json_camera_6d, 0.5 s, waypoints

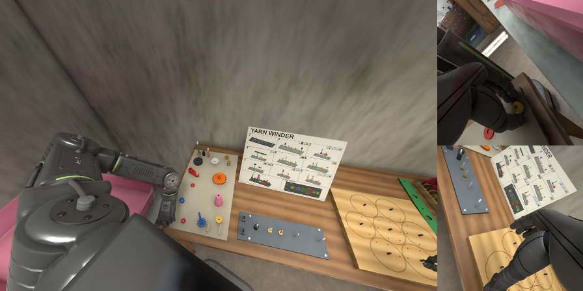R 573 344 350, 0 70 72, -43 -65 63, 81, tips 13 -10 103, 18 89 104, 3 90 105, -11 90 102, -24 88 86. L -219 317 637, 0 70 72, 16 -71 69, 25, tips 12 -20 104, 20 -58 105, 5 -58 105, -8 -34 55, -18 -33 50. Base. Camera 700, 0 -70 -72
{"right": {"position": [0.573, 0.344, 0.350], "rotation": [-0.903, 0.307, -0.301, -0.430, -0.647, 0.630], "gripper": 0.081, "thumb": [0.013, -0.010, 0.103], "index": [0.018, 0.089, 0.104], "middle": [0.003, 0.090, 0.105], "ring": [-0.011, 0.090, 0.102], "little": [-0.024, 0.088, 0.086]}, "left": {"position": [-0.219, 0.317, 0.637], "rotation": [-0.987, -0.114, 0.114, 0.161, -0.707, 0.689], "gripper": 0.025, "thumb": [0.012, -0.020, 0.104], "index": [0.020, -0.058, 0.105], "middle": [0.005, -0.058, 0.105], "ring": [-0.008, -0.034, 0.055], "little": [-0.018, -0.033, 0.050]}, "base": [0.000, 0.000, 0.000]}

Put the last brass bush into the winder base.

{"right": {"position": [0.573, 0.344, 0.350], "rotation": [-0.903, 0.307, -0.301, -0.430, -0.647, 0.630], "gripper": 0.081, "thumb": [0.013, -0.010, 0.103], "index": [0.018, 0.089, 0.104], "middle": [0.003, 0.090, 0.105], "ring": [-0.011, 0.090, 0.102], "little": [-0.024, 0.088, 0.086]}, "left": {"position": [-0.219, 0.319, 0.639], "rotation": [-0.987, -0.113, 0.115, 0.161, -0.708, 0.688], "gripper": 0.025, "thumb": [0.012, -0.020, 0.104], "index": [0.020, -0.058, 0.105], "middle": [0.005, -0.058, 0.105], "ring": [-0.008, -0.034, 0.054], "little": [-0.017, -0.033, 0.050]}, "base": [0.000, 0.000, 0.000]}
